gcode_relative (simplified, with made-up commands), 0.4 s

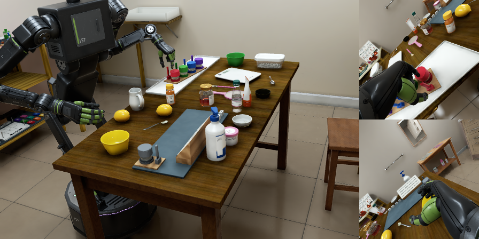R 379 -222 913, 41 88 -26, 91 -42 0, 66, tips 15 6 124, 21 87 125, 4 87 125, -12 87 122, -27 88 110. L 115 466 842, 5 -1 -100, -100 -4 -5, 33, tips 15 -14 125, 15 -81 126, 6 -44 74, -10 -40 66, -21 -39 59. Base. Camera 1545 -991 1514, -61 65 -45, 75 65 -9

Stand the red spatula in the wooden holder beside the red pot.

T1 G91 G1 X0.0 Y0.0 Z0.0 A0.0 B0.0 C0.0 S66.5
T2 G91 G1 X-4.2 Y-15.4 Z44.6 A0.0 B0.0 C0.0 S39.0
